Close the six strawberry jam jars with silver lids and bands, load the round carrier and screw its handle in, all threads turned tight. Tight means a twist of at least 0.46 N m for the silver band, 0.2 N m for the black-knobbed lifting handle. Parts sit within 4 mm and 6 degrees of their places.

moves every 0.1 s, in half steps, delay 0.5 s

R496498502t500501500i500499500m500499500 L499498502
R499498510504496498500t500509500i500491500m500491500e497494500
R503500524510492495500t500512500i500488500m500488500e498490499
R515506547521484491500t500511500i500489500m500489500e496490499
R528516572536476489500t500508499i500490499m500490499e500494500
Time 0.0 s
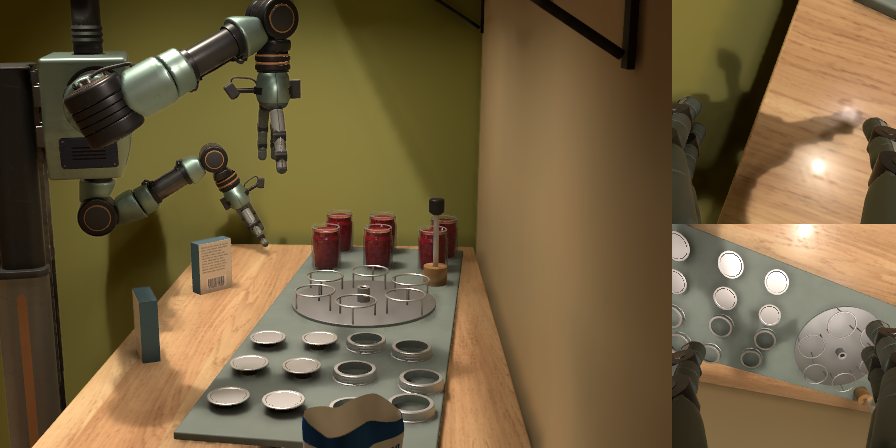C513 R473559629500600500479500598126t500425646i512574647m488574647e408535597 L449637810547588511522500402126t500575645i512426647m488426647e351618789

R538522588547472485500t500507500i500489500m500489500e507506501
R544524593553474482500t500506500i500489500m500489500e507510501
R548522597555478479500t500506500i500489500m500489500e504512501
R552516593559482477500t500507500i500496500m500496500e504520501
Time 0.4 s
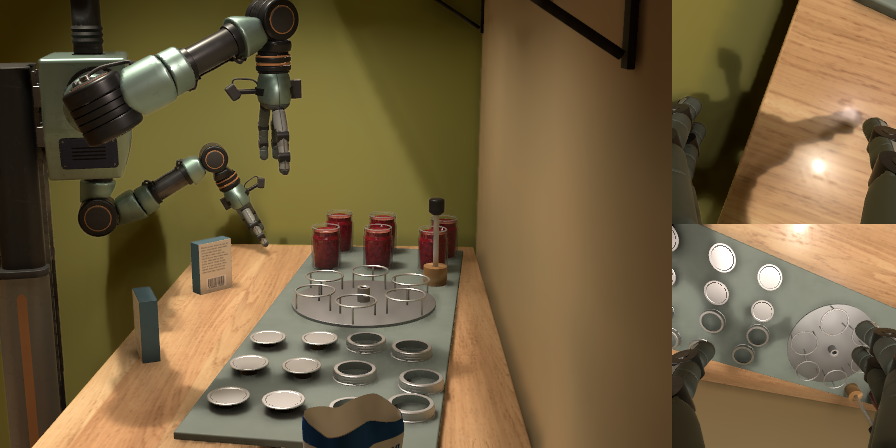C513 R474560635503600508472493596109t500436646i512562647m488562647e408533597 L449637810547588511522500402126t500575645i512426647m488426647e351618789

R556508585559490474500t500508500i500496500m500496500e513558503
R554500573558498473500t500508500i500497500m500497500e510542503 L496500502
R553496561555504473500t500503500i500494500m500494500e498508496
R550490543546512477500t500498500i500499500m500499500e494476498
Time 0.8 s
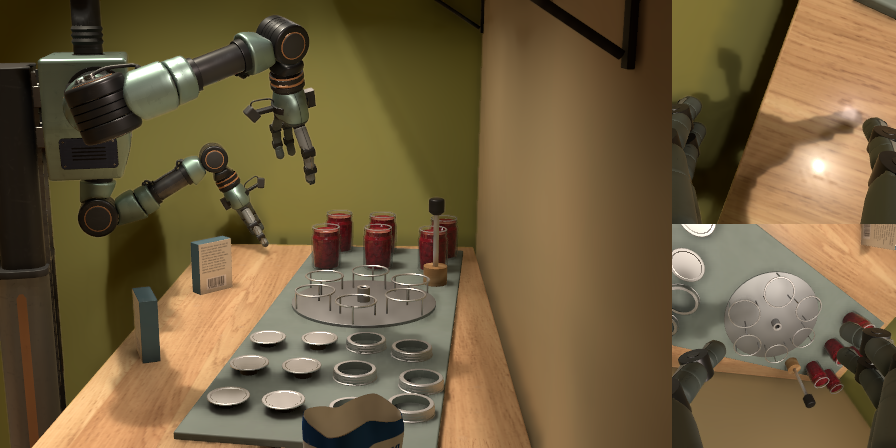C513 R484565655509589544452465581089t500444646i512550647m488550647e408534598 L449637810547588511522500402126t500575645i512426647m488426647e351619789

R546486532542516478500t500502500i500499500m500499500e498510499 Le500500500
R547486525542522478500t500512499i500491499m500491499e502542501
R555484513544528480500t500502500i500501500m500501500e494544500
R561482500543536481500t500500499i500502500m500502500
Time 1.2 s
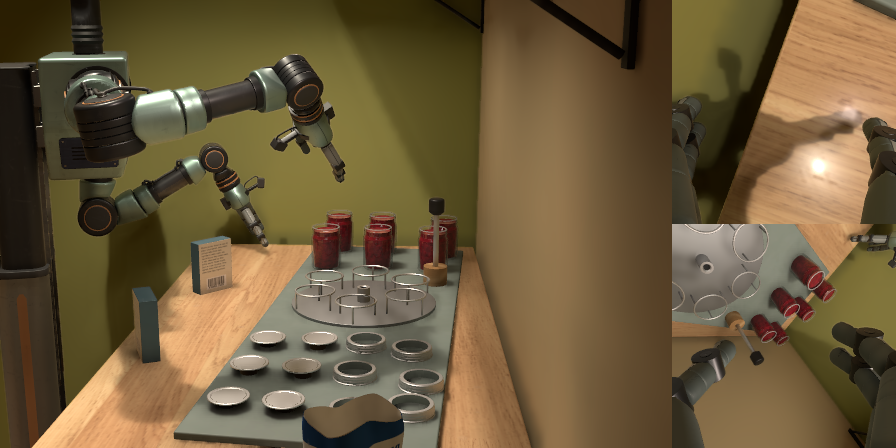C513 R496565672522559578441445559076t500452646i512545647m488545647e410540598 L449637810547588511522500402126t500575645i512426647m488426647e351618789

R565492482541546486500t500496500
R564502465536554492500
R559520450526556501500
R554538441516558509500
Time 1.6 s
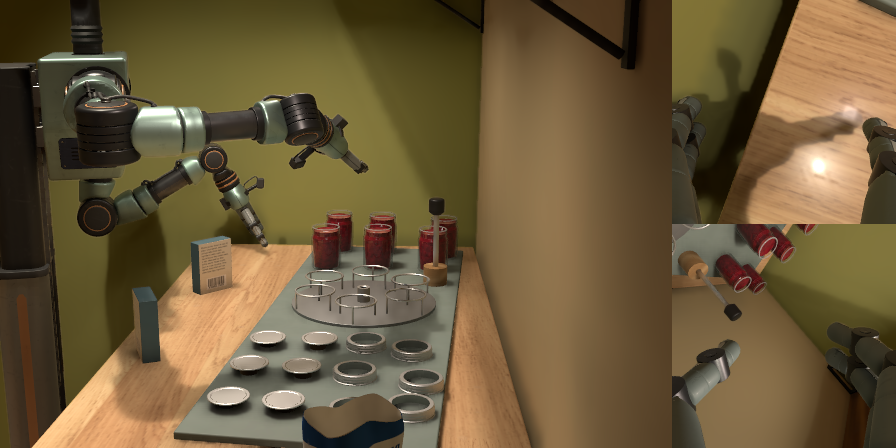C513 R508562677542527587440437549065t500458646i512540646m488540646e409545598 L449637810547588511522500402126t500575645i512426647m488426647e351618789

R542544439510554513500
R531544440507550514500
R521550436503550518500
R511558433500552524500
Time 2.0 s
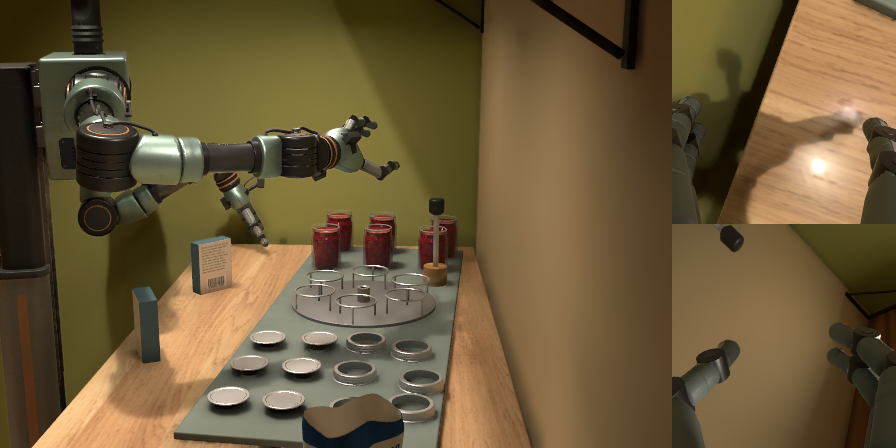C513 R524562669573503568455427551073t500454645i512544647m488544647e407555599 L449637810547588511522500402126t500575645i512426647m488426647e351618789

R498568435498548533500
R484580442499544541500
R468586454498536548500
R455588466495526551500
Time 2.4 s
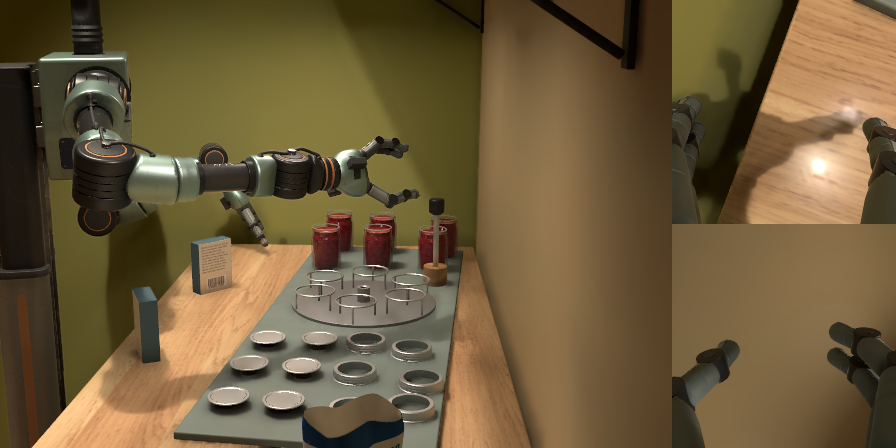C513 R532573654593509536485420559073t500454645i512544647m488544647e406561600 L449637810547588511522500402126t500575645i512426647m488426647e351618789

R445586479496518554500
R434582488494512559500
R424572493494506559500
R418566498494500559500
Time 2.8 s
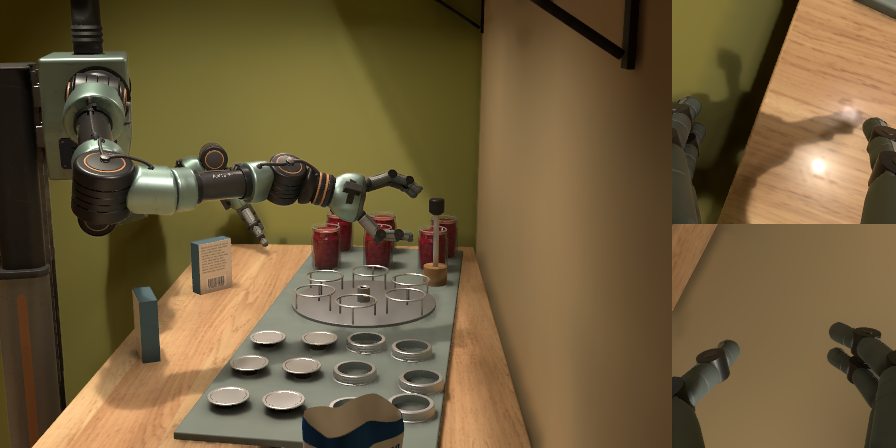C513 R530591641593537506528423558073t500454645i512544647m488544647e405566602 L449637810547588511522500402126t500575645i512426647m488426647e351618789

R408556503495496561500
R401544507496490563500
R403532509499486560500
R408520508500484555500
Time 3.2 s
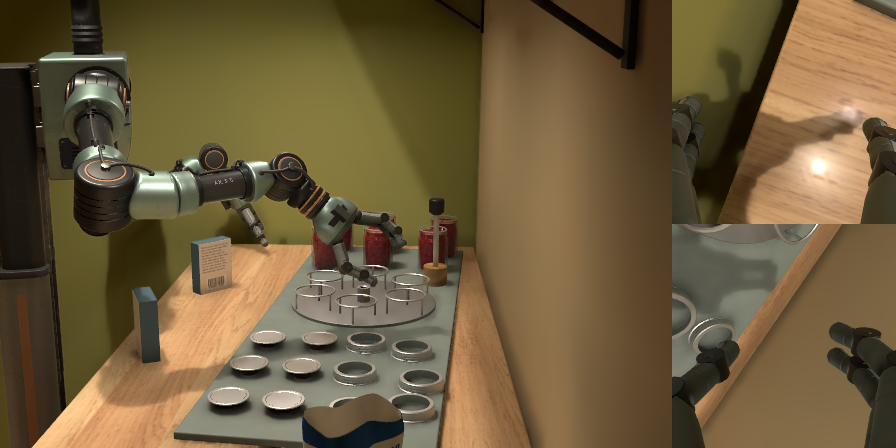C513 R518609638573568496558441556073t500454645i512544647m488544647e405569603 L449637810547588511522500402126t500575645i512426647m488426647e351618789

R420508507501486545500
R434500506500486537500
R452496504501490527500
R469496502503494518500
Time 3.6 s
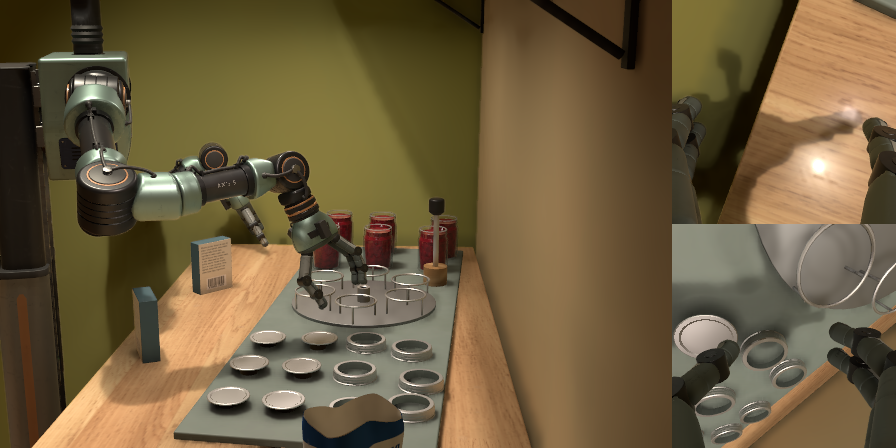C513 R498621638537593496574473561073t500454645i512544647m488544647e406570604 L449637810547588511522500402126t500575645i512426647m488426647e351618789

R482498503502496510500
hold
hold
hold
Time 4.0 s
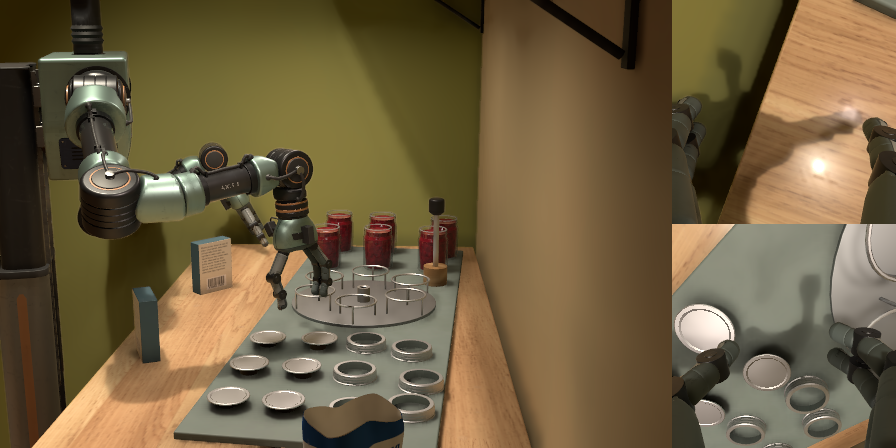C513 R481623640506600499572496570073t500454645i512544647m488544647e407572605 L449637810547588511522500402126t500575645i512426647m488426647e351618789

hold
R497496500
R496496502
R496496502
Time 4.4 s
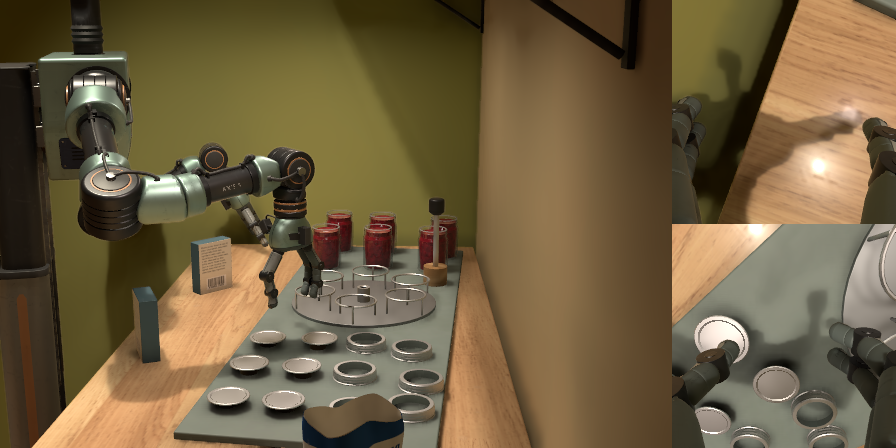C513 R478623640500600500570500571073t500454645i512544647m488544647e407573605 L449637810547588511522500402126t500575645i512426647m488426647e351618789

hold
hold
hold
R497494500 L499496502
R497486500e500492503 L499486502e500488500
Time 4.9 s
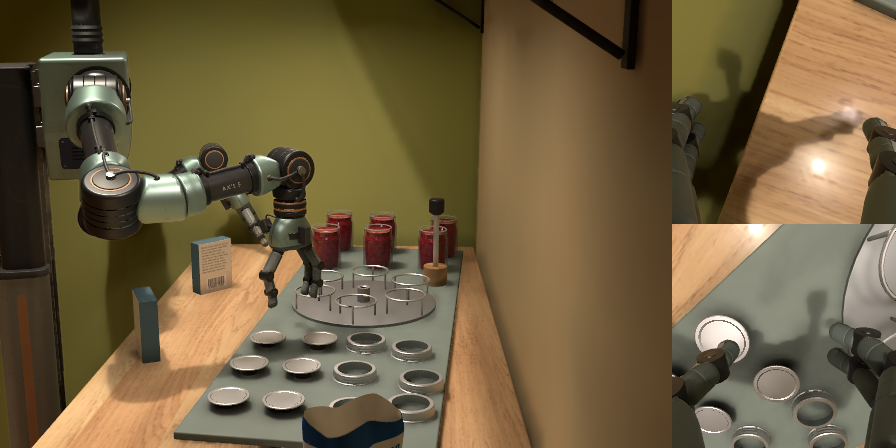C513 R478623640500600500570500571073t500454645i512544647m488544647e407572605 L449637810547588511522500402126t500575645i512426647m488426647e351618789

R496472502e500480503 L497474500e500472500
R496460502e500468503 L497462500e500462500
R496450502e503458500 L496452502e503460500
R497444500e503452497 L499444502e506460502
R497450500e501456498 L499450502e504460501
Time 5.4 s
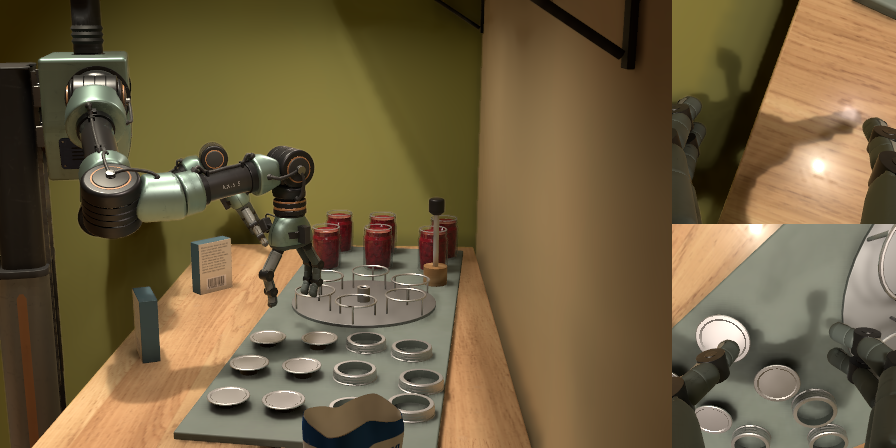C513 R478622640500600500570500571073t500454645i512544647m488544647e407571605 L449636810547588511522500402126t500575645i512426647m488426647e351617789

R499456502e502462501 L499458502e502460501
R497458503e500464503 L497460500e500460500
R496460502e500466503 L496464502e497460500
R496460502e500464503 L496462502e499460502
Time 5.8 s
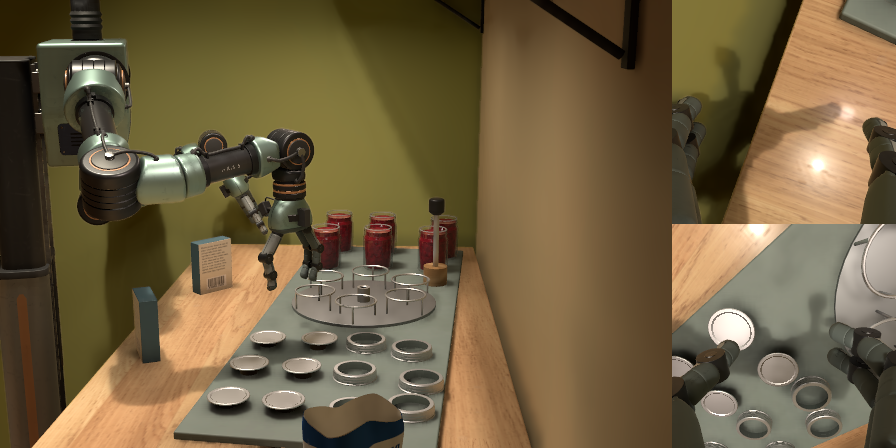C513 R478614640500600500570500571073t500454645i512544647m488544647e407564605 L449628810547588511522500402126t500575645i512426647m488426647e351611789

R497458500e500464503 L499460502e502460501
R497456500e502460501 L499456502e502458501
R497456500e500460500 L499458502e500458500
R496456502e500462503 L497458503e500458500
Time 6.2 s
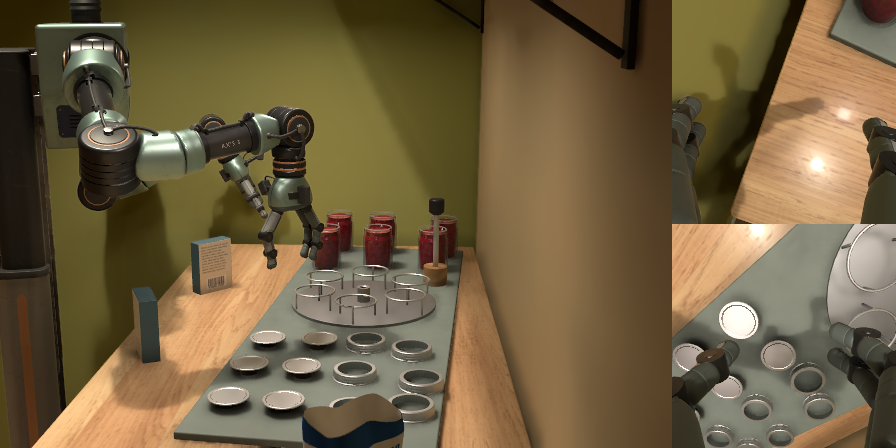C513 R478603640500600500570500571073t500454645i512544647m488544647e408552604 L449617810547588511522500402126t500575645i512426647m488426647e352600789

R496458502e500462503 L496458502e500458500
R496458502e500464503 L496460502e498458499
R497466500e499470504 L497468500e496458499
R497480500e498484506 L499480502e496470499
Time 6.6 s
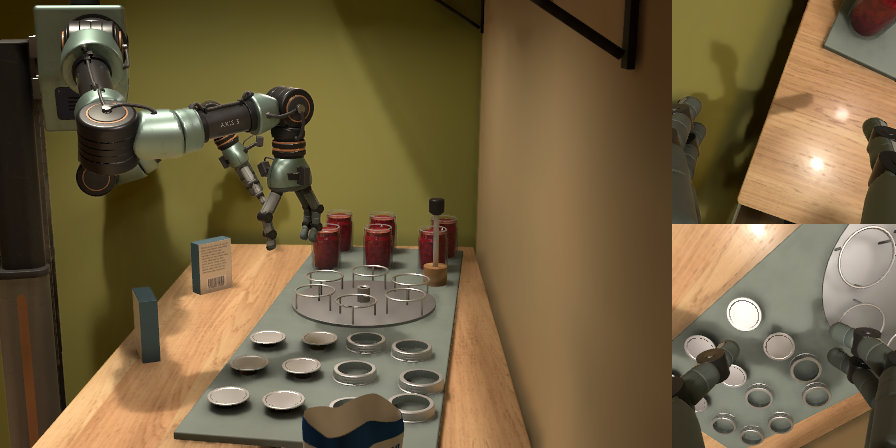C513 R478595640500600500570500571073t500454645i512544647m488544647e408546604 L449609810547588511522500402126t500575645i512426647m488426647e352593789

hold
hold
hold
hold
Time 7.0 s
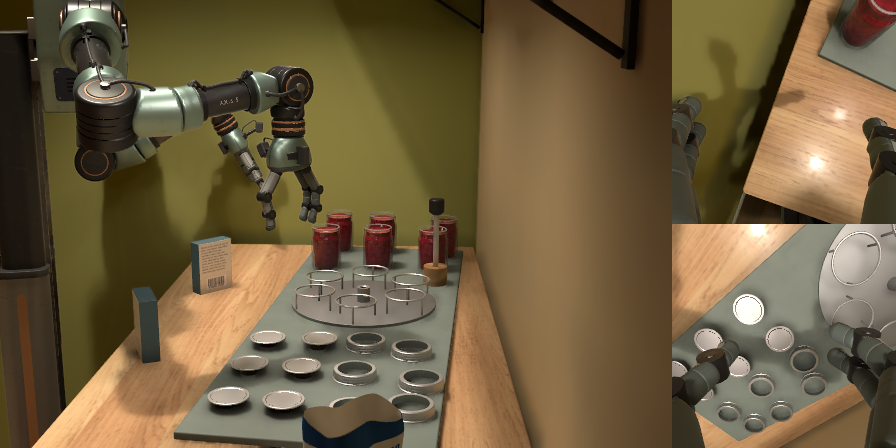C513 R478586640500600500570500571073t500454645i512544647m488544647e407535605 L449600810547588511522500402126t500575645i512426647m488426647e351582789

hold
B501498499
R496496502 B506492493
B514483484
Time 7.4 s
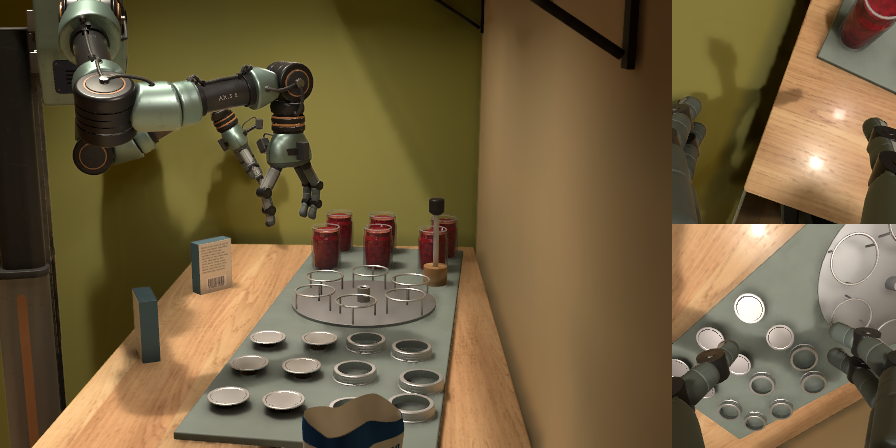C513 R478586640500600500570500571073t500454645i512544647m488544647e407535605 L449599810547588511522500402126t500575645i512426647m488426647e351580789

B523472475
L508500491 B530463468
B535457462
B538452457
B539450456
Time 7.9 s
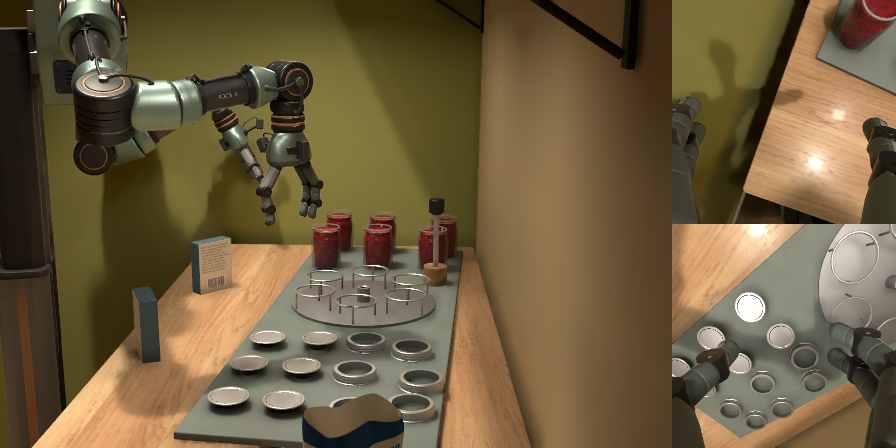C513 R478585639500600500571500571073t500454645i512544647m488544647e407534603 L450599809547588510521500402126t500575645i512426647m488426647e353580788

B537452458
B534455460
B530461465
B524469472
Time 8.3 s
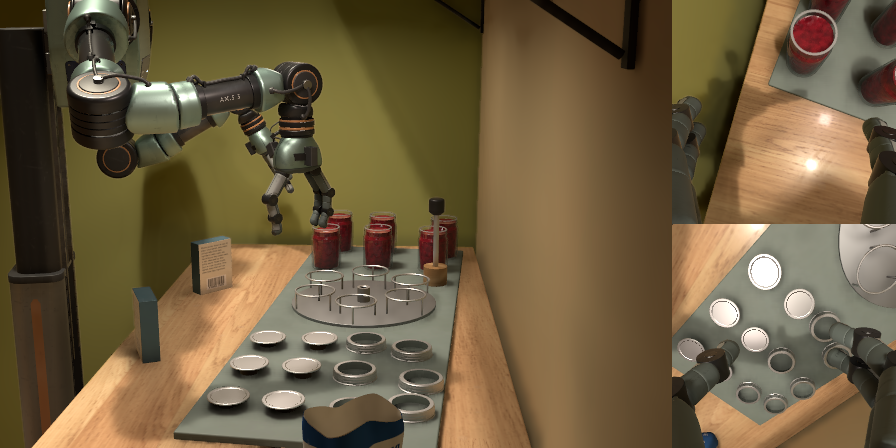C513 R485585611500600500578500563073t500454645i512544647m488544647e411534581 L476599783548588505510500401126t500575645i512426647m488426647e380580770

B518478479
B510489489
hold
hold
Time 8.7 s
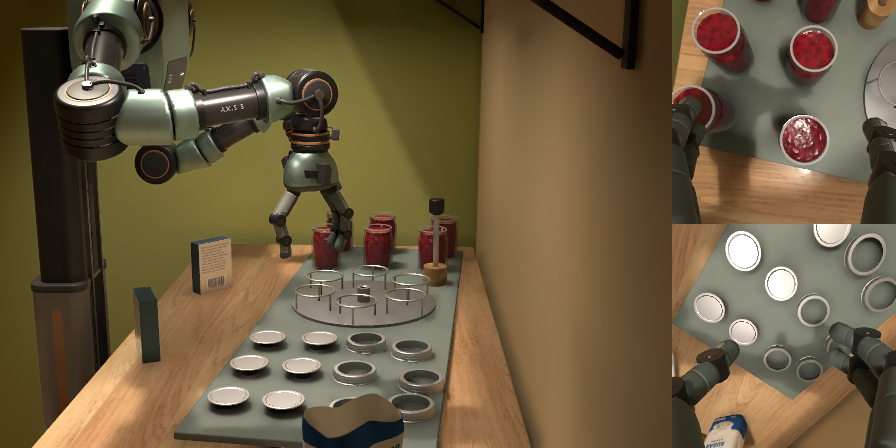C513 R489586578500600500585500552073t500454645i512544647m488544647e411533559 L502599750548588499498501400126t500575645i512426647m488426647e403580751

hold
hold
hold
hold
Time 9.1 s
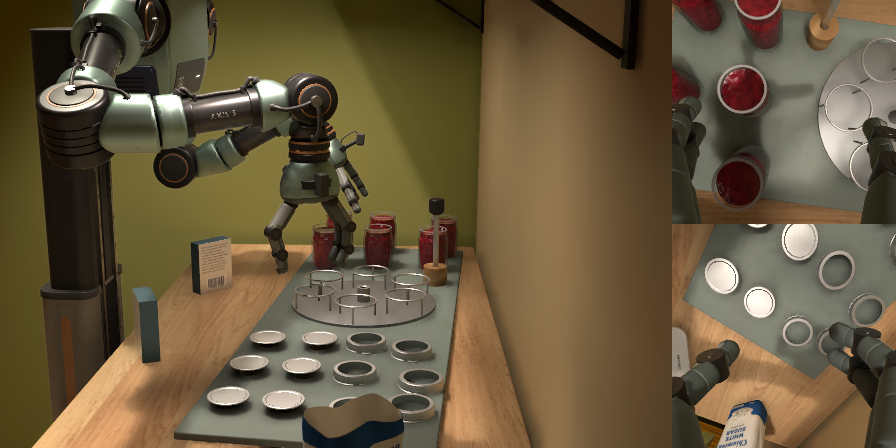C513 R490586564500600501588500548073t500454645i512544647m488544647e411533551 L511599735548588497492501400126t500575645i512426647m488426647e410580745

hold
hold
hold
hold
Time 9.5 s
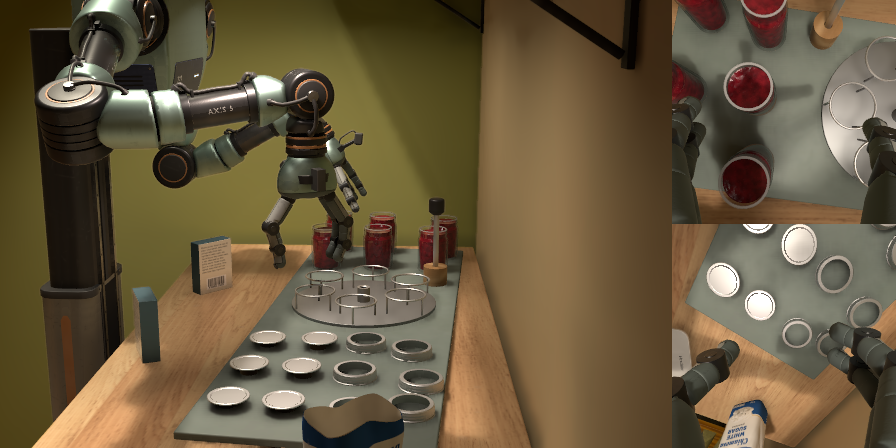C513 R488585567500600500588500548073t500454645i512544647m488544647e411534552 L510599738548588496492500400126t500575645i512426647m488426647e410580745

R494496500500490500500 L505506510501498496500t500492500i500509500m500509500
R494502495500478500500 L515514516502494489500t500488500i500512500m500512500
R487528491500464500500 L520526525500490479500t500489500i500511500m500511500
R478558489500452500500 L521534534496486470500t500491500i500511500m500511500
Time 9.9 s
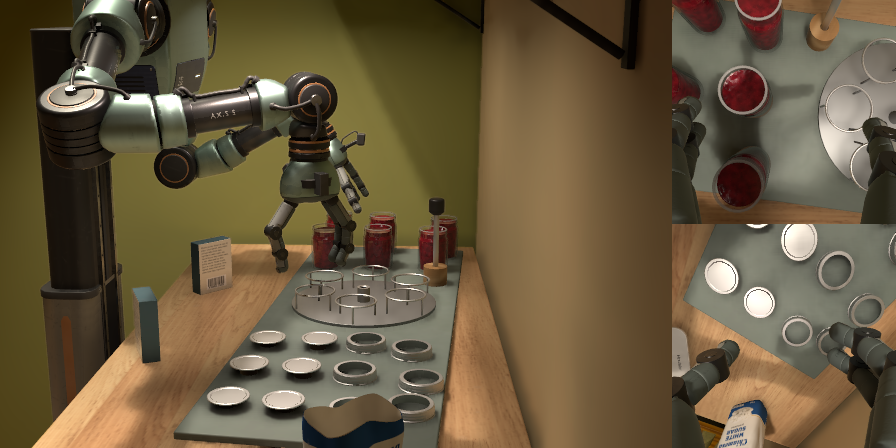C513 R489585565500600500588500548073t500454645i512544647m488544647e411534552 L511599736548588497492500400126t500575645i512426647m488426647e410580744

R472582486500446500500 L514538536490486465500t500493500i500511500m500511500
R471592485498446499500 L507532532486488461500t500494500i500511500m500511500
R472598484498446499500 L498528530483492462500t500494500i500509500m500509500
R475598483500448500500 L491524526482494463500t500494500i500504500m500504500
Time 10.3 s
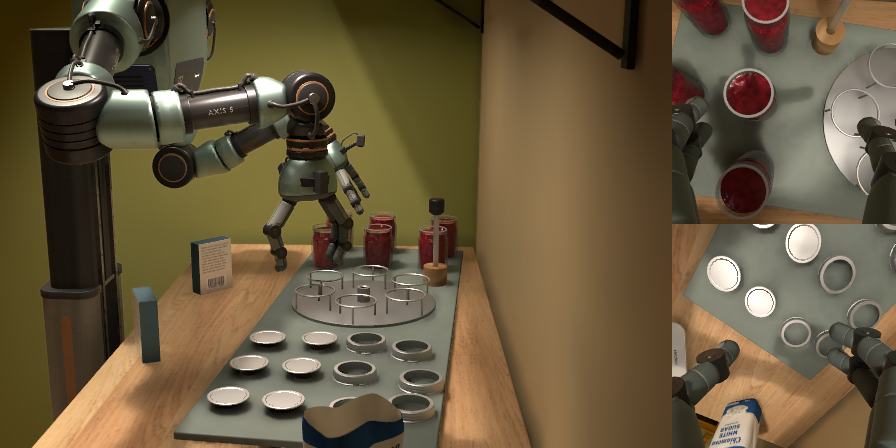C513 R489586565500600500582500557073t500454645i512544647m488544647e409532551 L513601738553585499495501400113t500566646i512436647m488436647e407580748

R478590486500454500500 L485518524480498465500t500493500i500503500m500503500
R481580489500458500500 L480514523482504466500t500499500i500503500m500503500
R487560494498466499500 L473510522482510466500t500488500i500513499m500513499
R490548497498472499500 L466506521482514466500t500497500i500501500m500501500
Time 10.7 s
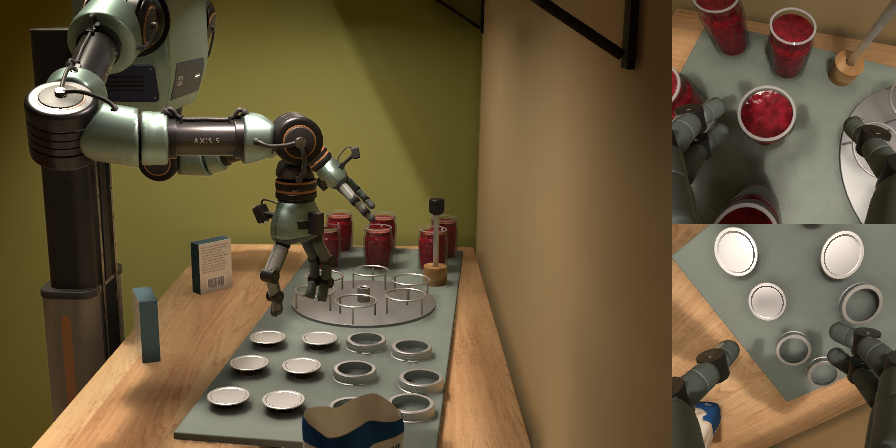C513 R483605561500600500553500585073t500454645i512544647m488544647e404539555 L517609745573568499505493400092t500557646i512448647m488448647e395575761

R494532498498482499500 L460502521485520469500t500489499i500506500m500506500
R497516500500490500500 L457500519489526470500t500503499i500494500m500494500
R500506500500494500500 L450500521494534471500
L443500520498538472500t500505500
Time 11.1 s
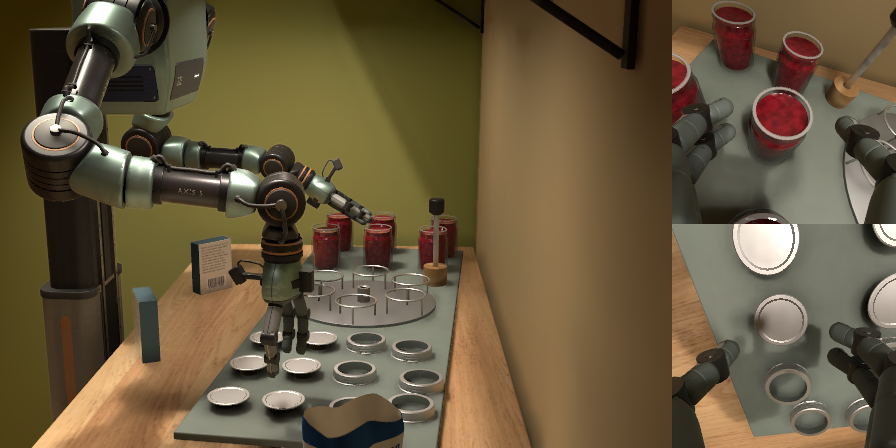C513 R479623558500600501525499597073t500454645i512544647m488544647e401548561 L514612749586550492502480402083t500552646i512452647m488452647e387569770

L437504525507544474500
L431510531514548475500
L434516533518546476500
L439522532521544479500
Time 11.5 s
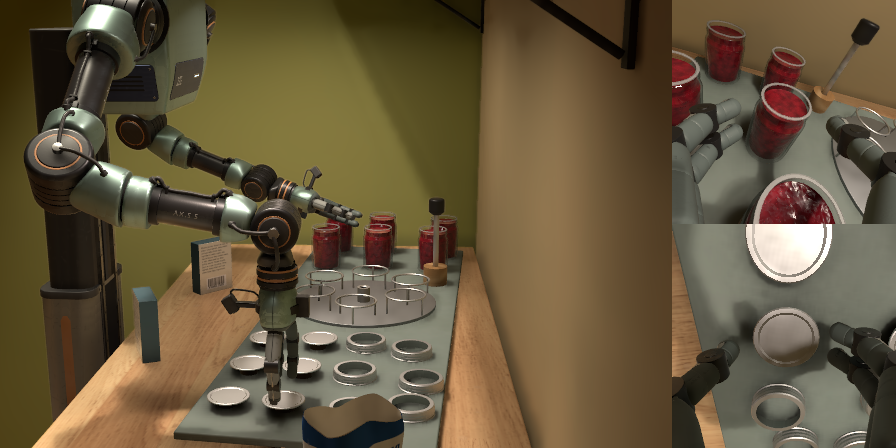C513 R478631557500600500509500600073t500454645i512544647m488544647e401553565 L505613754592525470478471407072t500545645i512456647m488456647e383559785

L454528523519536484500
L473532513511524491500
L487526502507514495500
L498516493
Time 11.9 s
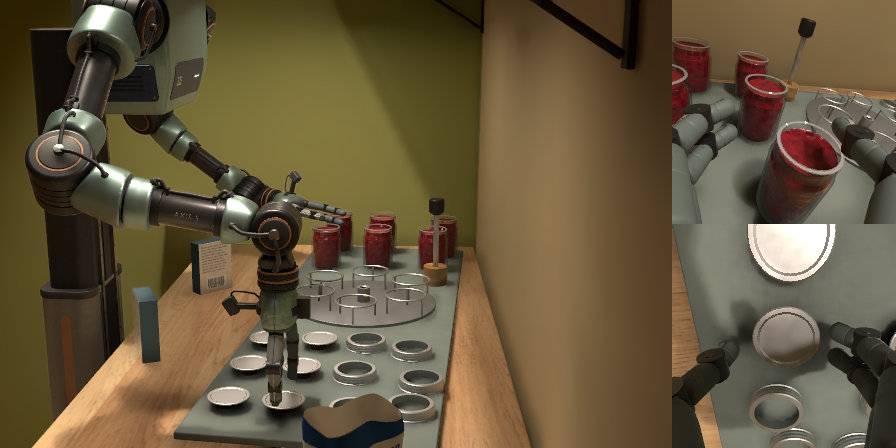C513 R478631557500600500509500600073t500454645i512544647m488544647e401553565 L491615759581512442444484419079t500549646i512453647m488453647e387553795

L502508494
L501502498500500500500
hold
hold
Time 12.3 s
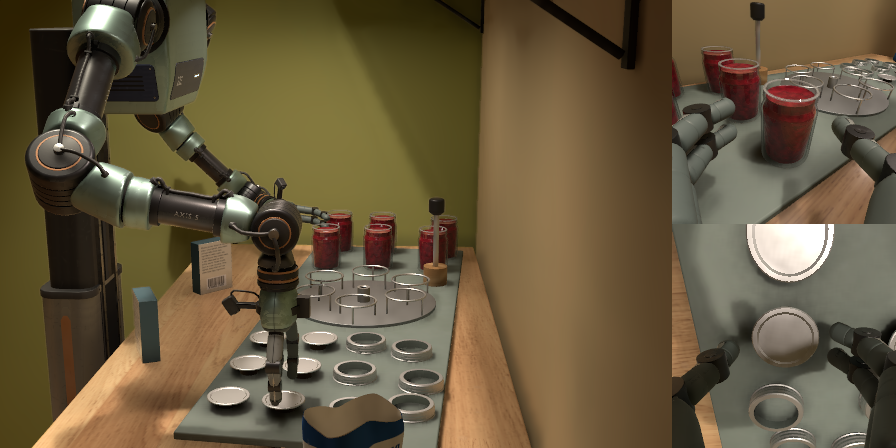C513 R478631557500600500509500600073t500454645i512544647m488544647e401553565 L482621763567512427427498432079t500549646i512453647m488453647e391554796

hold
L497498500
L496496502
R500500500
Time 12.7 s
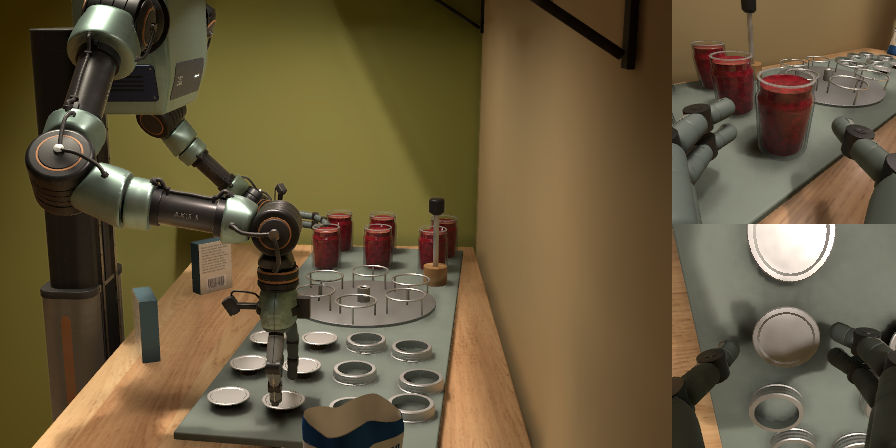C513 R478631557500600500509500600073t500454645i512544647m488544647e401553565 L482623762566512426425500434079t500549646i512453647m488453647e393557795

hold
hold
hold
R500504500 L505502494
R503512500 L509504487
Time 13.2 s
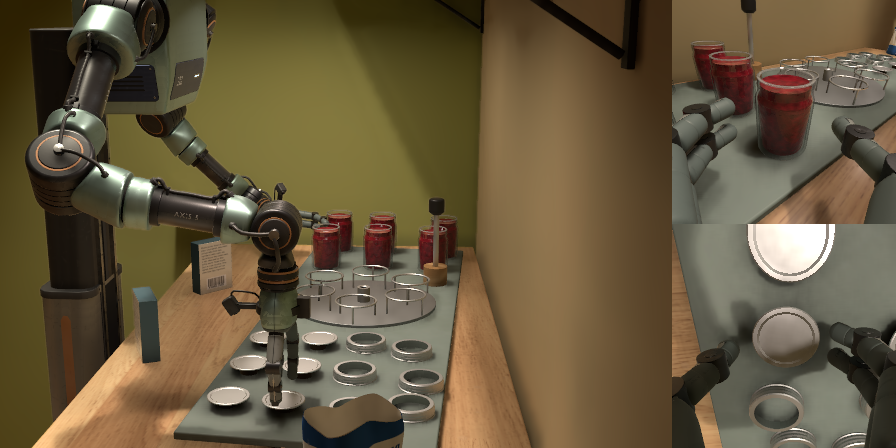C513 R478631557500600500509500600073t500454645i512544647m488544647e401553565 L482623762566512426425500434079t500549646i512453647m488453647e392556795

R503518500 L515506479
R503520500 L522510474
R500518500 L523514470500502500500
R500512500 L525514468
R499506502 L525514471
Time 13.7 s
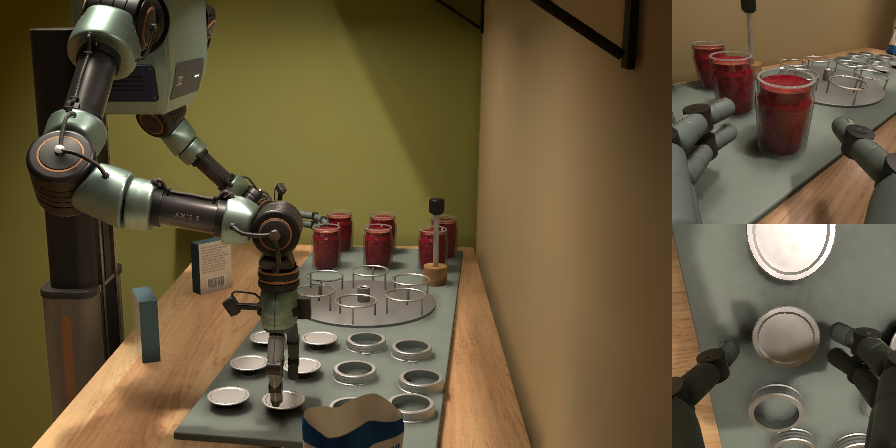C513 R478632557500600500509500600073t500454645i512544647m488544647e402555567 L483623762566512426425500434079t500549646i512453647m488453647e393557794

L522514474
L516510482
L508504488
L501502496
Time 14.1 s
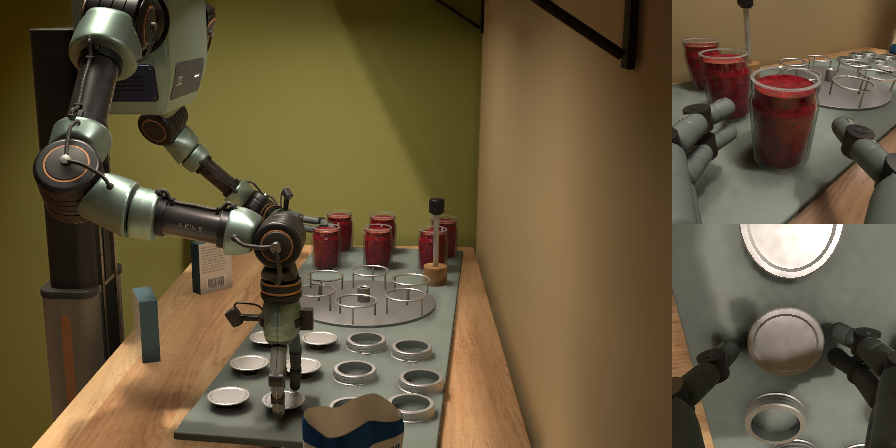C513 R479636557500600500509500600073t500454645i512544647m488544647e403558569 L488626756565512425425500434079t500549646i512453647m488453647e395563788

L500500500
hold
hold
Rt500504500i500496500m500496500
